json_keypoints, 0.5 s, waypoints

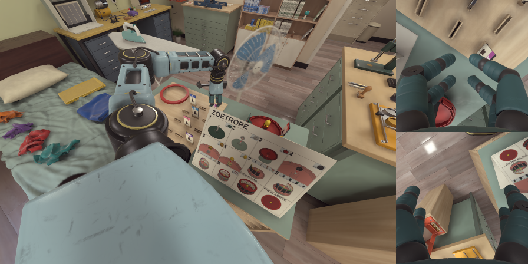R 418 -215 355, 0 0 -100, 0 100 0, 112, tips 19 -66 131, 19 66 131, -19 66 131, -19 -66 131. L 444 478 144, 1 -1 -100, 47 88 0, 18, tips 18 17 131, 19 -17 131, -19 -17 131, -19 17 131. Base. Head 59 54. Camera 91 64 623, 30 50 -81, 85 -52 0
{"right": {"points": [418.2, -214.6, 475.5, 417.9, -280.6, 355.6, 417.9, -148.9, 355.4], "thumb": [18.6, -65.9, 131.2], "index": [18.6, 65.7, 131.2], "middle": [-18.6, 65.7, 131.2], "ring": [-18.6, -65.7, 131.2]}, "left": {"points": [442.8, 479.2, 264.4, 452.7, 495.1, 144.4, 434.7, 461.7, 144.5], "thumb": [18.4, 17.3, 131.1], "index": [18.6, -16.9, 130.7], "middle": [-18.6, -17.1, 131.2], "ring": [-18.6, 16.8, 130.9]}, "base": [0.0, 0.0, 0.000], "head": [1.023, 0.942]}

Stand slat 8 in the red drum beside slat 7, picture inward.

{"right": {"points": [418.0, -214.7, 475.5, 417.8, -280.6, 355.6, 417.8, -148.9, 355.5]}, "left": {"points": [368.3, 549.5, 243.9, 385.0, 557.9, 123.9, 350.6, 541.4, 124.0], "thumb": [18.4, 17.9, 130.3], "index": [18.6, -17.6, 129.9], "middle": [-18.6, -18.4, 130.4], "ring": [-18.6, 17.2, 131.0]}, "base": [0.2, -0.1, 0.000], "head": [1.021, 0.941]}
